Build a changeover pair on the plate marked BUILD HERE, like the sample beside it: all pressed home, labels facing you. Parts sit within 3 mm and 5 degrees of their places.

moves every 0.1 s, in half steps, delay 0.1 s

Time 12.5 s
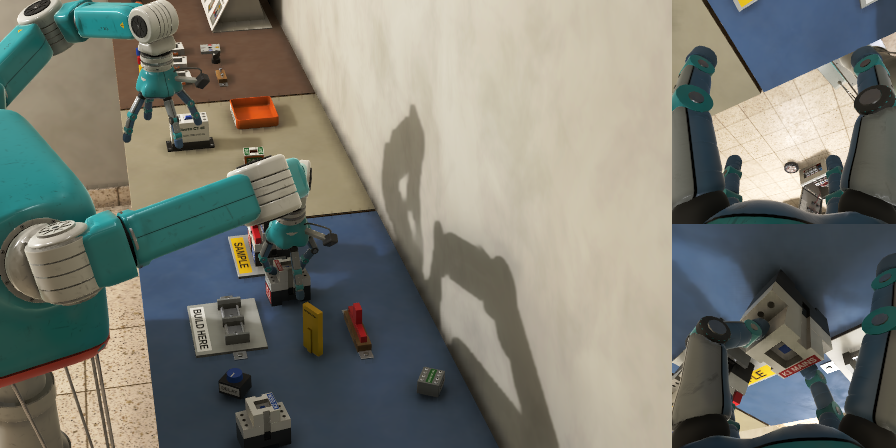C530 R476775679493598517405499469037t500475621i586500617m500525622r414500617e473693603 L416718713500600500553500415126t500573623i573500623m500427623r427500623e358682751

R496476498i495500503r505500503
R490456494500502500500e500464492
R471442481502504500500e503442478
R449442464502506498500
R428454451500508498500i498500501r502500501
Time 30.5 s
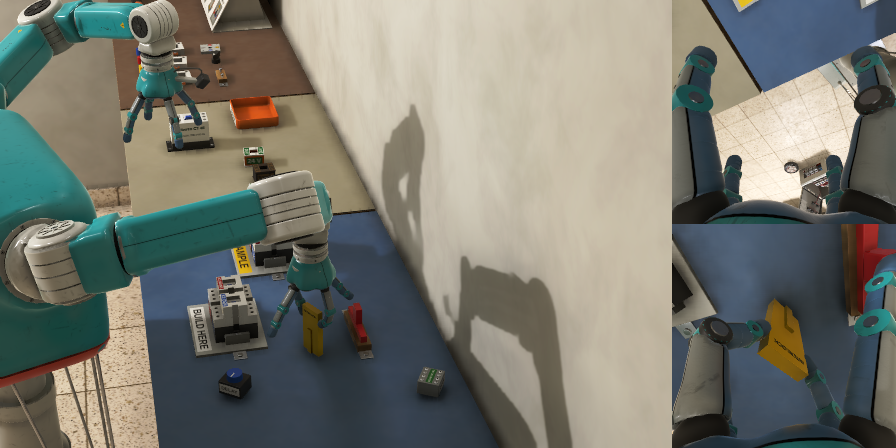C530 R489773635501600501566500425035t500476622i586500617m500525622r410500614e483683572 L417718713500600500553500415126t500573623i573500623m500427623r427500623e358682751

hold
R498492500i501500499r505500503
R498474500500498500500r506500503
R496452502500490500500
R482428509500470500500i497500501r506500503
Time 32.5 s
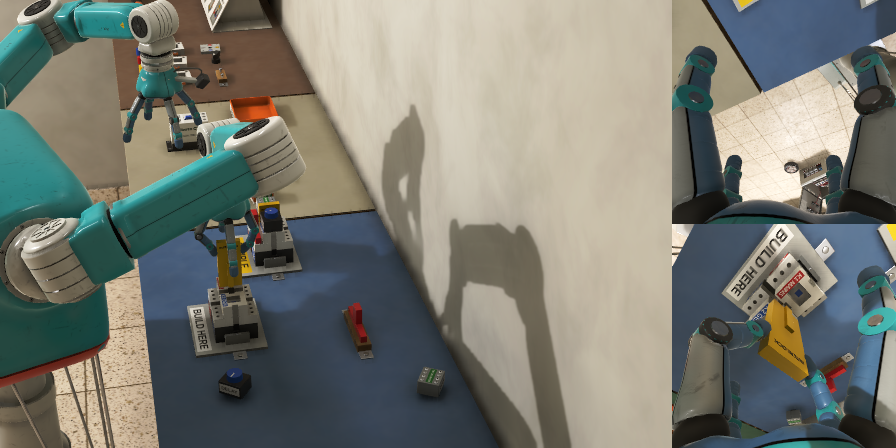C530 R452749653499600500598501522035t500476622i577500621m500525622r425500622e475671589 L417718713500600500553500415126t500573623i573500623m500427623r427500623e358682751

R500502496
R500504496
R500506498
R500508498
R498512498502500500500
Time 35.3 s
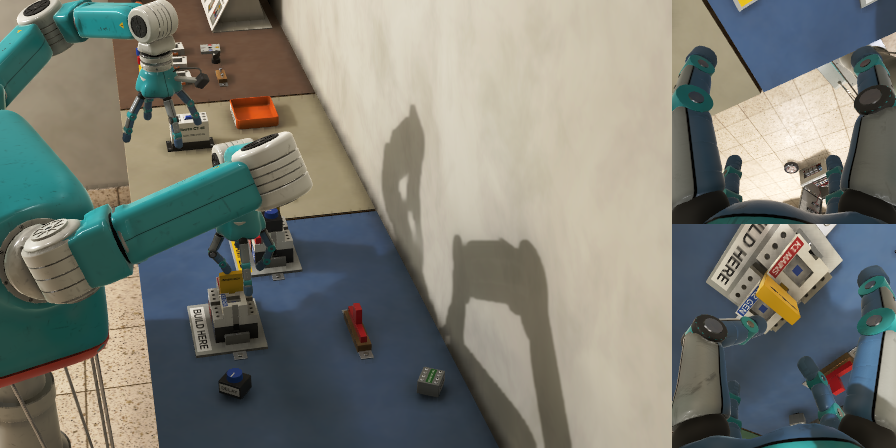C530 R464755647500600503599500515043t500472622i577500621m500528622r425500622e480675579 L416718713500600500553500415126t500573623i573500623m500427623r427500623e358682751

R602516444504518498500t500498501i512500493r486500492e517512429
R598522444504518498500t500497501i515500490m500503501r486500492e512512438
R598524444504520500500i511500492r489500492
R602524444504522500500i509500493r491500493
R602524444504520498500
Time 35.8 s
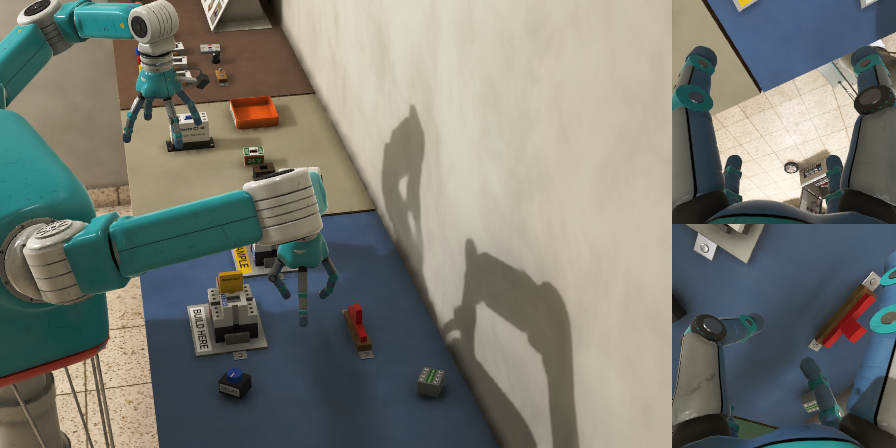C530 R489761634501600507600499498048t500469623i592500612m500531623r410500613e483678565 L416718713500600500553500415126t500573623i573500623m500427623r427500623e358682751

R600524444504520498500
R598524446504520500500r498500498
R596522447504520500500
R600524444504520500500r499500499
R596526447504518500500
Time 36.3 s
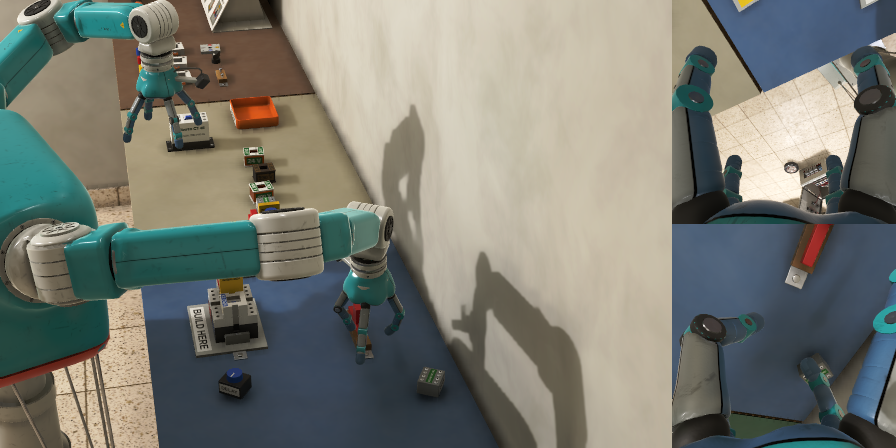C530 R517768619503599511598499479049t500469623i596500609m500531623r404500609e484687554 L417718713500600500553500415126t500573623i573500623m500427623r427500623e358682751

R592528451504516498500t500499500e504532506
R583528457504512498500e504538512
R559526468502508500500e505540514
R535524479e503530516
R516512489
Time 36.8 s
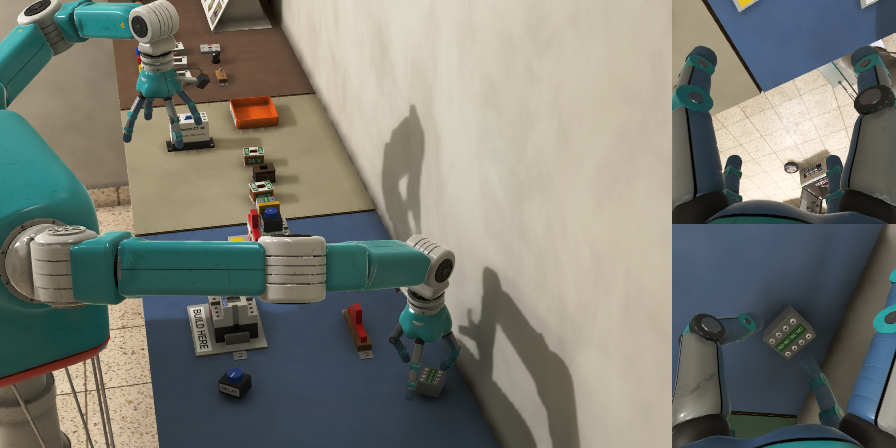C530 R539777608504599513595501468050t500468623i596500609m500531623r404500608e486697555 L417718713500600500553500415126t500573623i573500623m500427623r427500623e358682751

R504502496500500498500
R500498498
hold
R498500500
R500514502502502500500
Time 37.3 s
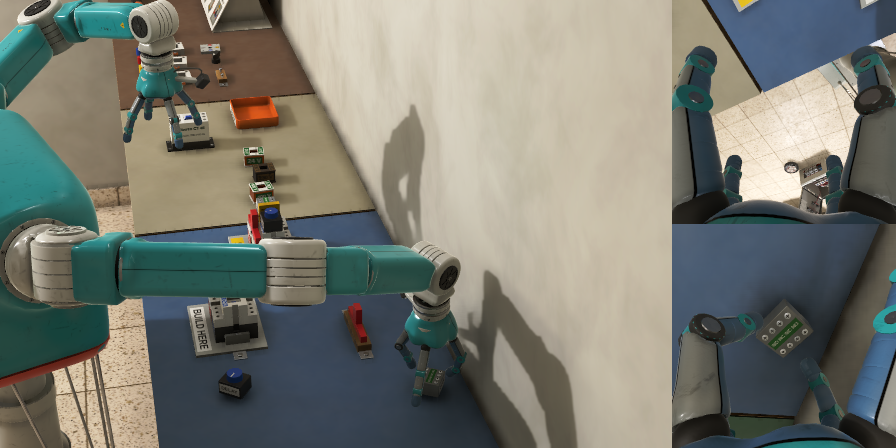C530 R540778607505599513595500468050t500468623i596500609m500531623r404500608e486699557 L417718713500600500553500415126t500573623i573500623m500427623r427500623e358682751

R502528504504502500500t500503500m500496500
R500530502t500511500m500489500
R500524500m500488500
R498512500t500504500m500497500
R498502500t500509496i499500501m500485494r502500502
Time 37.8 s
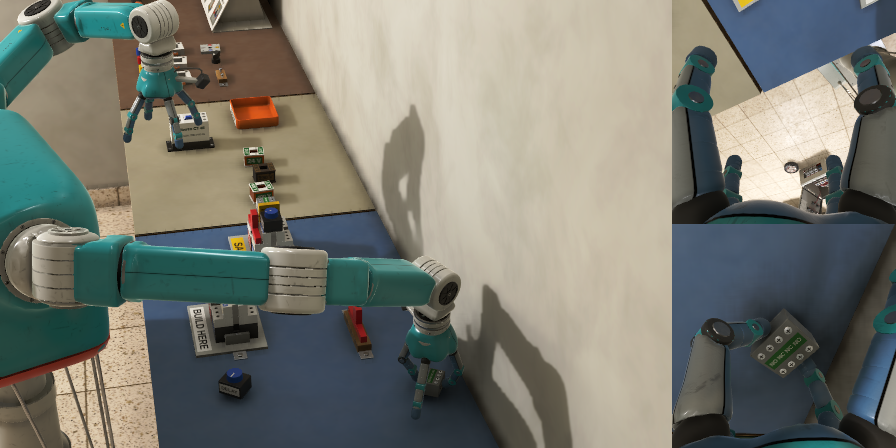C530 R541785608505599515594501467035t500476623i596500609m500524624r404500608e486704558 L416718713500600500553500415126t500573623i573500623m500427623r427500623e358682751

Rt500521488i495500504m500468480r505500504
Rt500531479m500457465
Ri495500504r505500504
Rt500531479i495500504m500458466r505500504
Rt500530480i495500504r505500504
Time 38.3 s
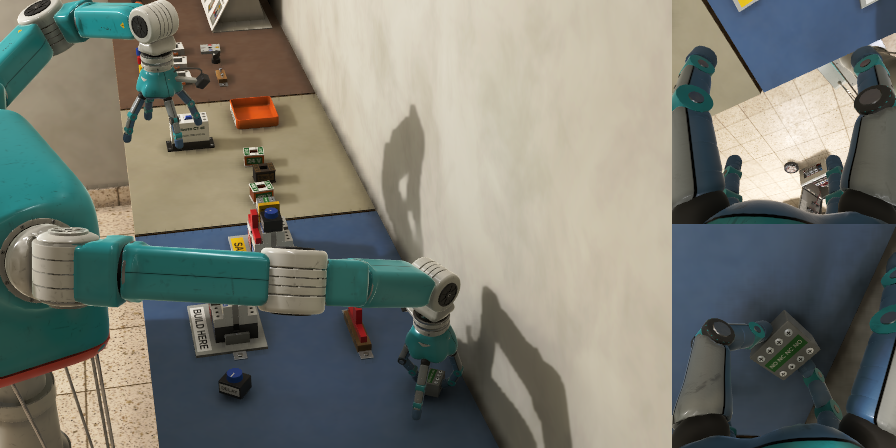C530 R541785608505599515594500467031t500478621i591500613m500523622r409500612e486704558 L417718713500600500553500415126t500573623i573500623m500427623r427500623e358682751

Ri494500504r506500504
R498494500i494500504r506500504
R492478502500504500500i495500503r506500504
R482458509500510500500i495500503r506500503
R455446526498530504500r506500503
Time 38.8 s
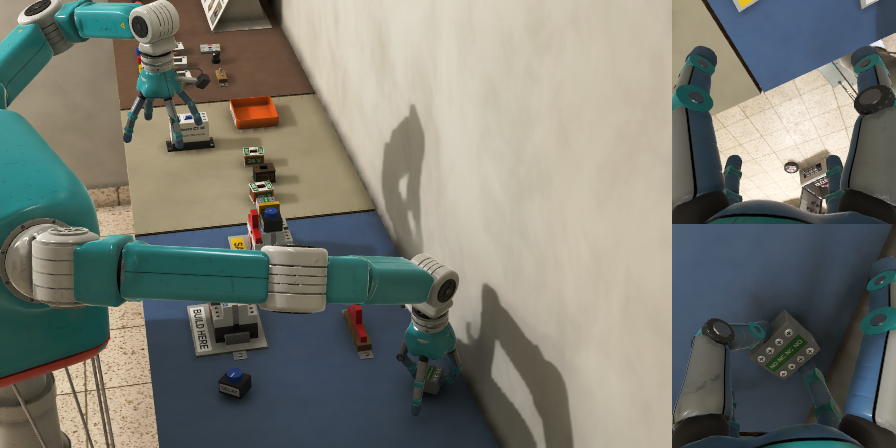C530 R540783608505599514594501465031t500478621i583500618m500523622r417500618e486703558 L417718713500600500553500415126t500573623i573500623m500427623r427500623e358682751

R427446543496552506500i496500502
R412450553496566506500r505500502
R404456555496574508500
R404458555496580508500i497500501e491442530
R406460555496580506500e489444540
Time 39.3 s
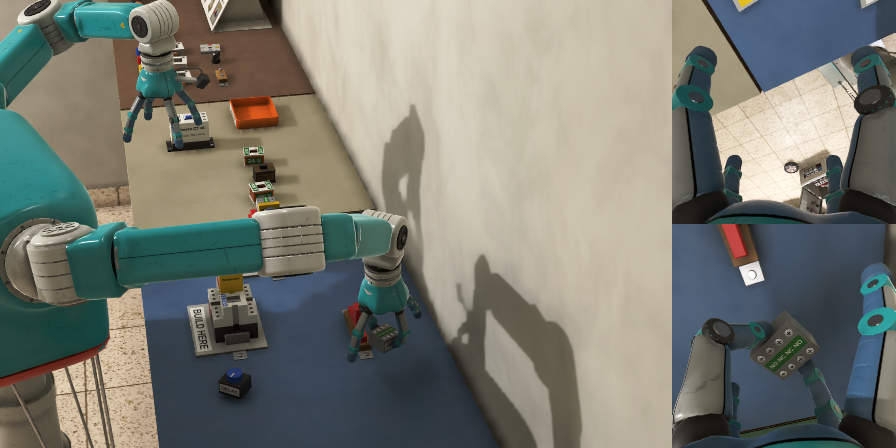C530 R516769622504600507555504417031t500478621i578500621m500523622r424500621e484684560 L417718713500600500553500415126t500573623i573500623m500427623r427500623e358682751

R410464555496580504500e488452544
R410464553496580502500i498500501e486456551
R412464551496580502500e482458555
R414464551496580502500e478458559
R412466553496580500500
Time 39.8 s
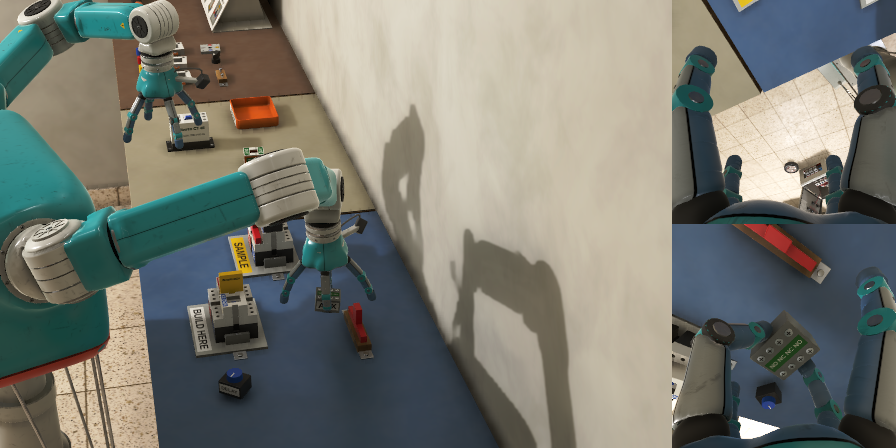C530 R494761635504600500491501400031t500478621i576500622m500523622r424500621e481674570 L417718713500600500553500415126t500573623i573500623m500427623r427500623e358682751

R412464553496580498500
R410464553496580498500
R408464555496578496500
R402468558496578494500
R402480560496578494500e439470582
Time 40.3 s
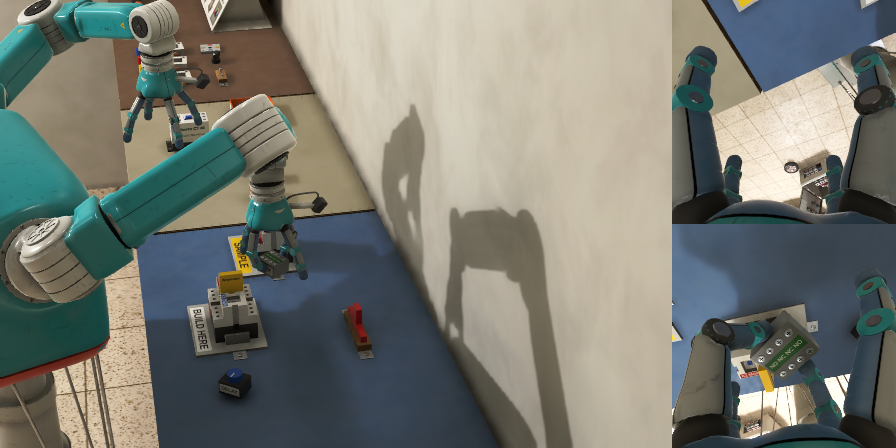C530 R466751652503600492421497438031t500478621i575500622m500523622r424500621e469662593 L417718713500600500553500415126t500573623i573500623m500427623r427500623e358682751

R410510553496572494500
R427542543496560494500
R457554526498538496500
R482546511
R496526500502504500500
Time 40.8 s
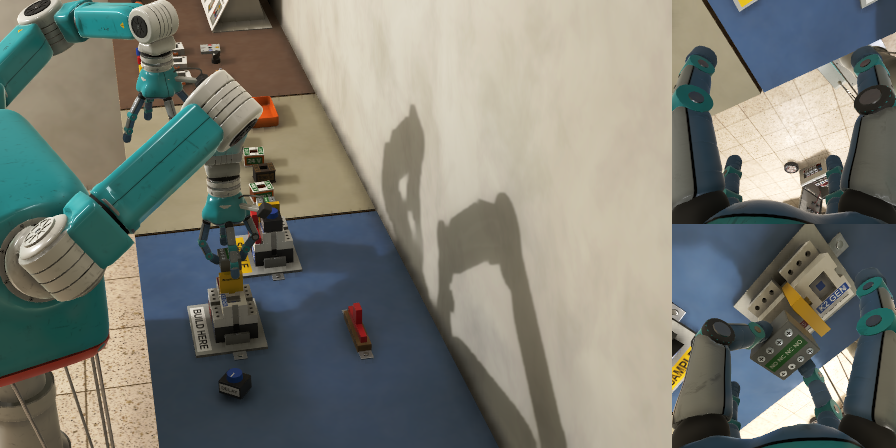C530 R450761661502599487402499478031t500478621i575500622m500523622r424500621e458664610 L417718713500600500553500415126t500573623i573500623m500427623r427500623e358682751

hold
hold
hold
R498500494
R498502492500498502500
R500504492
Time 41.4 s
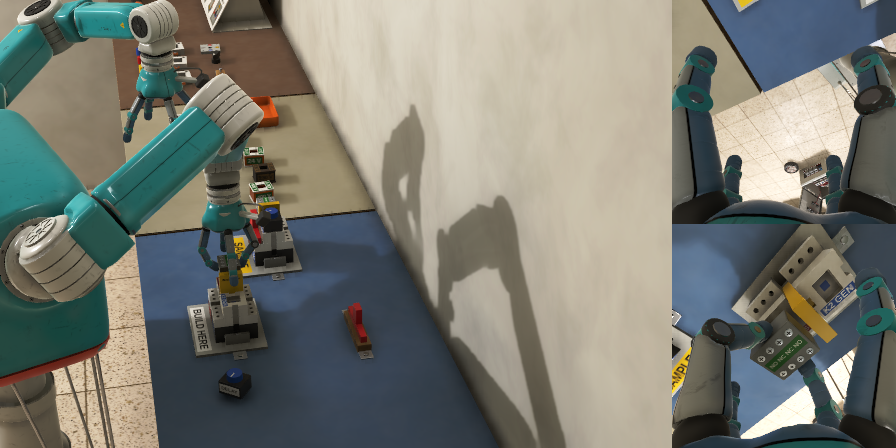C530 R450763661502599487402499479031t500478621i575500622m500523622r424500621e459665610 L417718713500600500553500415126t500573623i573500623m500427623r427500623e358682751

R500504494500500502500
R498508498
R498512500
R498512498
R498510498
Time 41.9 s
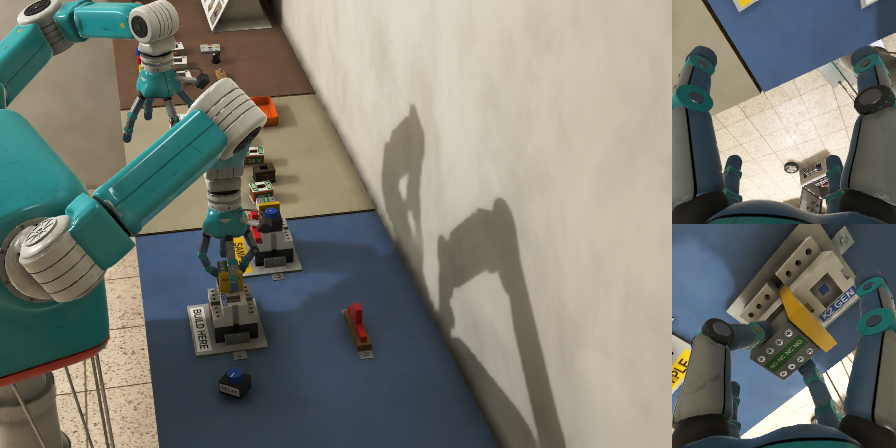C530 R450766660501599487402498479031t500478621i575500622m500523622r424500621e460667611 L416718713500600500553500415126t500573623i573500623m500427623r427500623e358682751

R498510498
R498510500
R498514498
R498518498
R498522498
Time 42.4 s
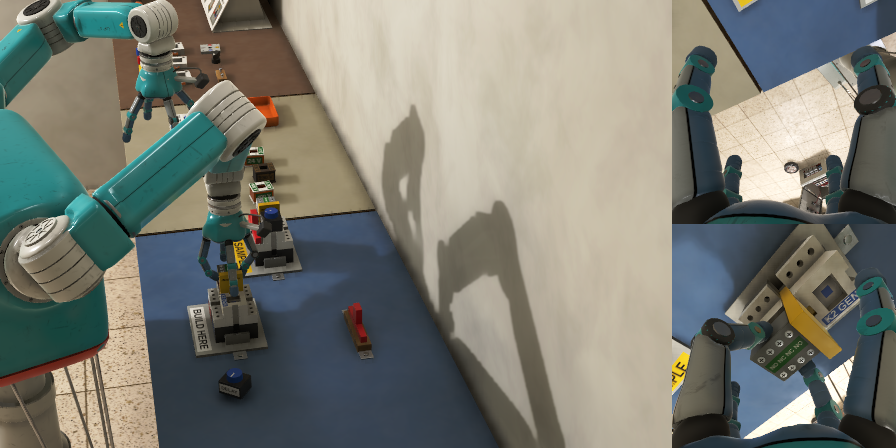C530 R450767660501599488402498479031t500479621i575500622m500523622r424500621e460668611 L416718713500600500553500415126t500573623i573500623m500427623r427500623e358682751

R498526498
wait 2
R498524498
hold
R498522498
R498514498
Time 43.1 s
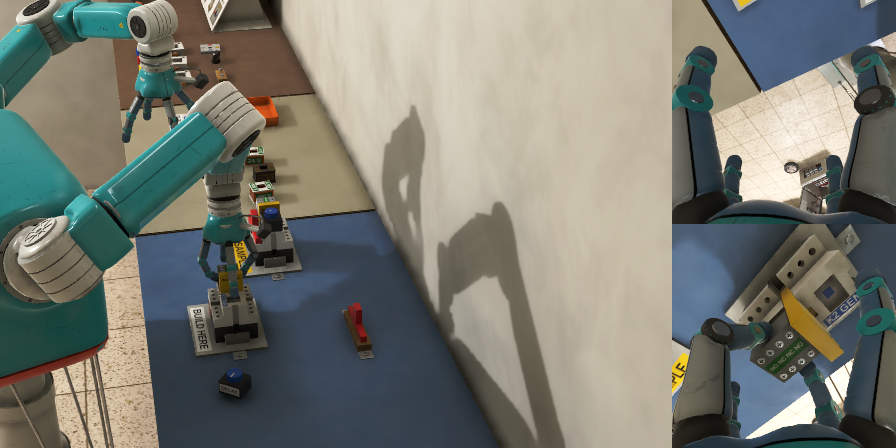C530 R450768660501599488402499479030t500479621i575500622m500523621r424500621e460668611 L416718713500600500553500415126t500573623i573500623m500427623r427500623e358682751

R498506498
R498498498
R498490498
R498490498
hold
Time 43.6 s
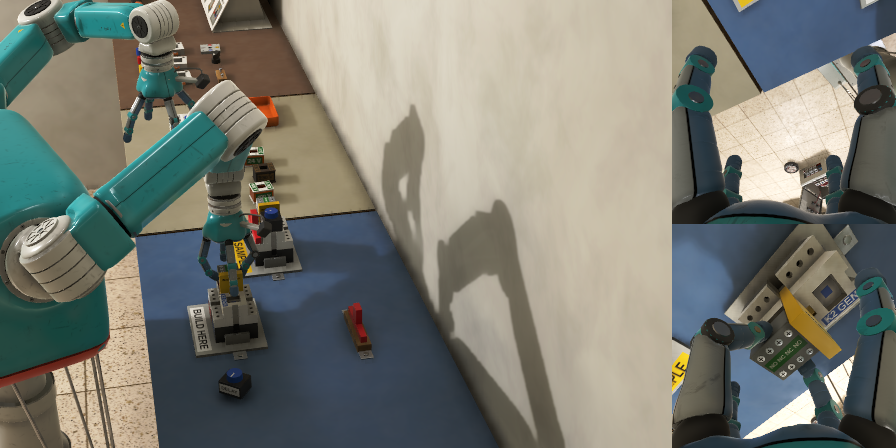C530 R450767660501599487402498479031t500478621i575500622m500522622r424500621e460668611 L417718713500600500553500415126t500573623i573500623m500427623r427500623e358682751

hold
R498494500t500517492m500475487
R498496500t500501500m500499500
Rt500498500m500501500
R500494500t500498500m500502500
R500478500t500497499m500503499
R502456498500496500500t500501499i501500499m500500499r499500499
R522436493502480502500m500498499
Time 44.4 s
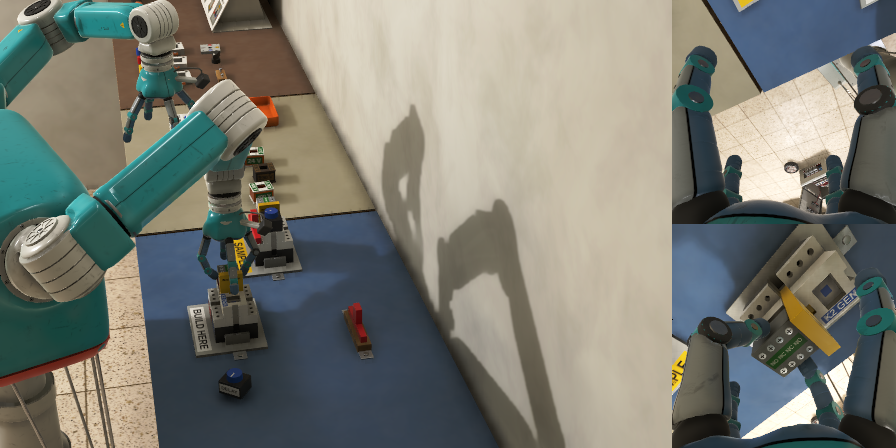C530 R450765660501599487402498479038t500475622i575500622m500526623r424500621e460667610 L417718713500600500553500415126t500573623i573500623m500427623r427500623e358682751

R546430488502460506500t500501500i507500497m500499500r493500497
R571456483502442508500t500499501i514500493m500500501r488500494
R589488481504432508500t500498502m500501501r488500493
R593510479504426506500t500498502i513500491m500501501r487500491
R589522479504426506500i508500493m500501500r490500493
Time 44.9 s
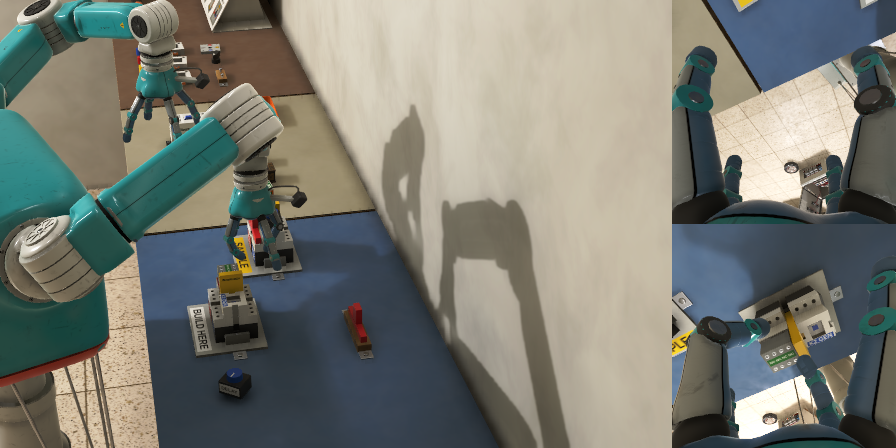C530 R465753657500600491419495441038t500475622i587500616m500526623r415500617e468665598 L416718713500600500553500415126t500573623i573500623m500427623r427500623e358682751

R585526481504426506500t500499500i506500494m500501500r492500494
R585528481504426504500i503500497
R585528481504426504500i503500497
R587530481504426504500i506500495
R587534481506432502500
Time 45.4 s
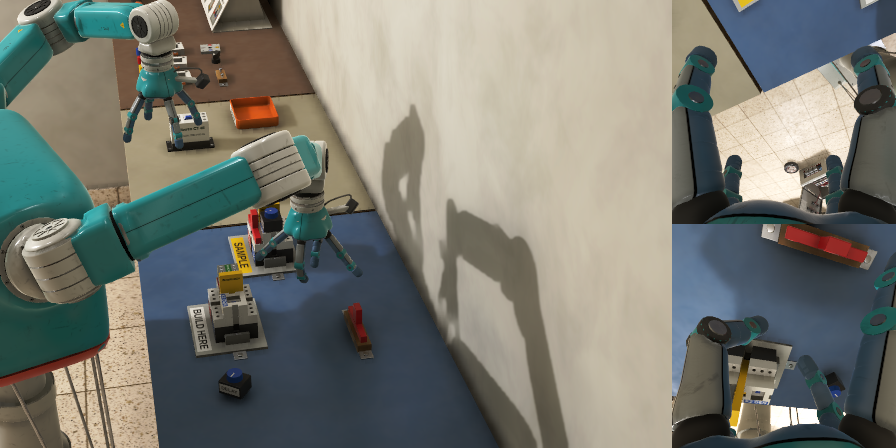C530 R490760652500600496476496403040t500473623i592500613m500527623r404500609e478678589 L417718713500600500553500415126t500573623i573500623m500427623r427500623e358682751

R583536481504438500500
R560532488502460500500i502500498
R536528493502482500500
R514516497
R504502498
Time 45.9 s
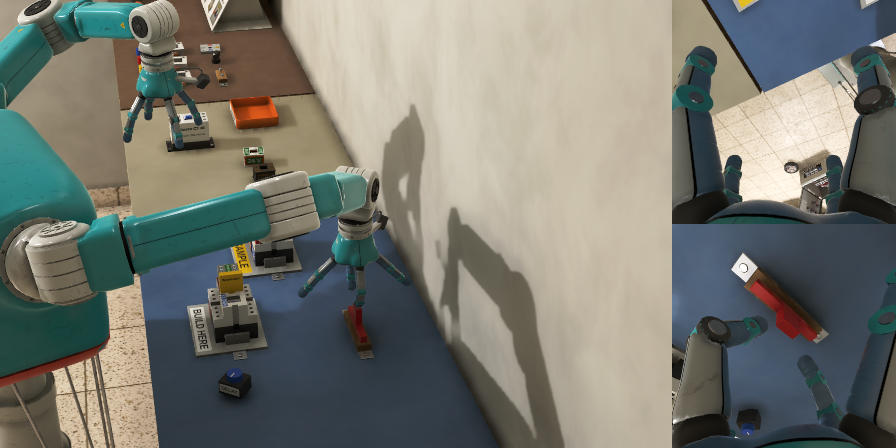C530 R510771649500600500521500402041t500473623i595500610m500527623r404500609e481692587 L417718713500600500553500415126t500573623i573500623m500427623r427500623e358682751

Ri502500498
hold
hold
hold
R498510498t500503499i502500498m500496499
R498524498500498500500t500513495i500500499m500481492r503500503
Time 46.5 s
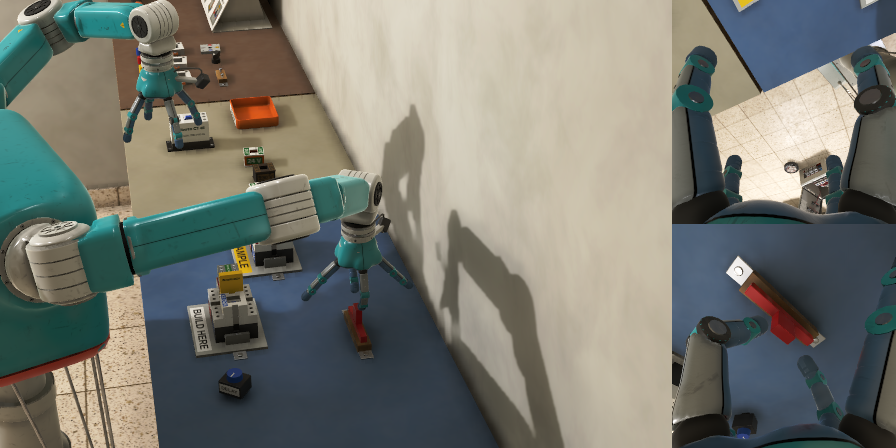C530 R510771649500600500521500402041t500473623i594500610m500527623r404500609e481692586 L417718713500600500553500415126t500573623i573500623m500427623r427500623e358682751

R498530500t500504499i502500498m500493498r500500501
R498528500t500512495i499500500m500482492r504500503
R496524498500498502500t500500503i504500497m500508504r499500499
R496518498t500501500i503500497m500500501
R498514498t500512494i502500498m500483491r498500498
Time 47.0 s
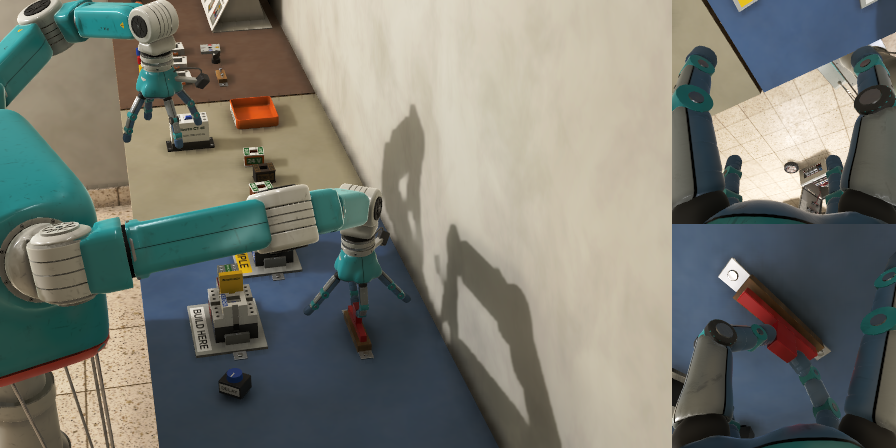C530 R509778649499600500522500402022t500481621i592500612m500517620r408500612e481696588 L416718713500600500553500415126t500573623i573500623m500427623r427500623e358682751

Rt500525483i498500501m500464473r502500501
Rt500527481i496500503m500464469r505500504
Ri496500503m500465471r505500504
Ri497500502m500466472r503500502
Rr502500501
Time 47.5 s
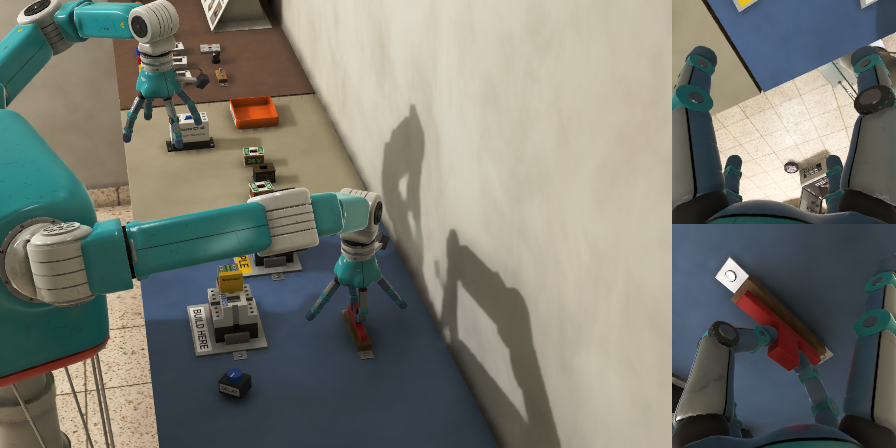C530 R509780649499600500522500402017t500484620i586500617m500514619r413500616e481698588 L416718713500600500553500415126t500573623i573500623m500427623r427500623e358682751

Rm500465471r502500501
Ri501500499r503500502
Rr505500503
hold
R498488500
R498470500
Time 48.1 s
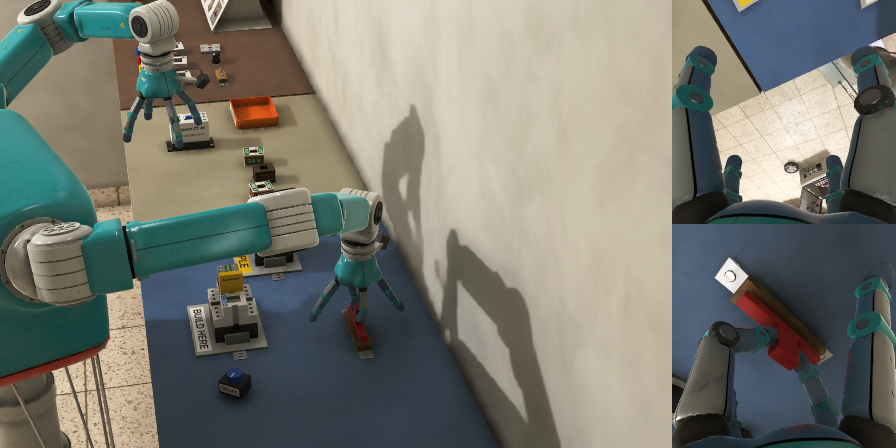C530 R510780649499600500522500402017t500484620i581500620m500515620r418500619e481698588 L417718713500600500553500415126t500573623i573500623m500427623r427500623e358682751

R498448498
R498428498e498450490
R494408500m500465470r502500501
R490390500
R476382499
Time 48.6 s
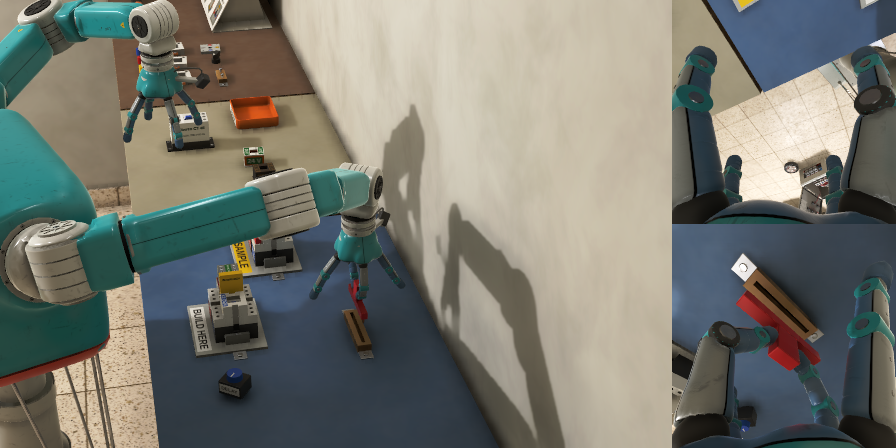C530 R509765649499600500522500403017t500484620i581500620m500515620r420500620e481688586 L417718713500600500553500415126t500573623i573500623m500427623r427500623e358682751

R456382500500502498500
R430398503
R406420505
R390444504500500500500
R382462504e478450493
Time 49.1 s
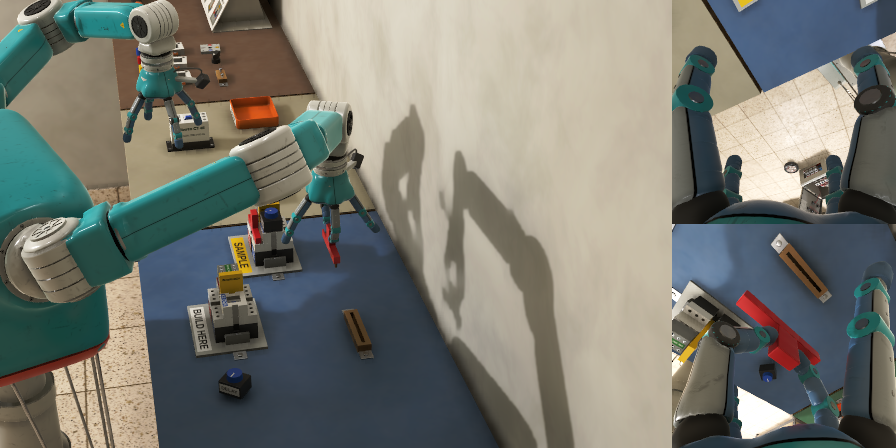C530 R494737649500600500522500402017t500484620i581500620m500514620r421500621e477669580 L416718713500600500553500415126t500573623i573500623m500427623r427500623e358682751

R378472504e476456503
R376476504500500500500e474460509
R378490504e475466519
R378512504
R398544504500500500500
